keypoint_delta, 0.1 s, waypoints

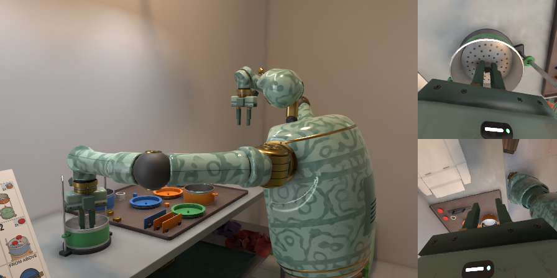R 161 154 1627, 1 100 0, 86 -1 -50, 36. L -352 418 998, 1 100 -1, 87 0 49, 14. Base. Camera 462, 0 14 99, 100 -1 0

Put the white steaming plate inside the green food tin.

R499501500 L501501499486501495511500509 B500500500
